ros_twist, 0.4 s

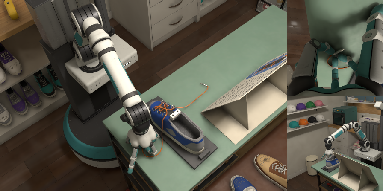R 618 -132 -1, 0 0 -100, 77 64 0, 17, tips 0 -16 131, 110 -36 132, 9 13 132, -10 13 132, -109 -36 132. Base. Camera 1087 -420 1114, -48 33 -81, 66 75 -8

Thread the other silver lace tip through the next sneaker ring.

twist: {linear: {x: 0.000, y: 0.000, z: 0.000}, angular: {x: 0.00, y: 0.00, z: 0.00}}
gripper: {position: 0.012}
thumb: {thumb_x: 0.000, thumb_y: 0.002, thumb_z: -0.002}
index: {index_x: -0.014, index_y: 0.004, index_z: 0.013}
middle: {middle_x: 0.000, middle_y: 0.000, middle_z: 0.000}
ring: {ring_x: 0.000, ring_y: 0.000, ring_z: 0.000}
little: {little_x: 0.016, little_y: 0.005, little_z: 0.013}
cmd_vel: {linear: {x: 0.000, y: 0.000}, angular: {z: 0.000}}
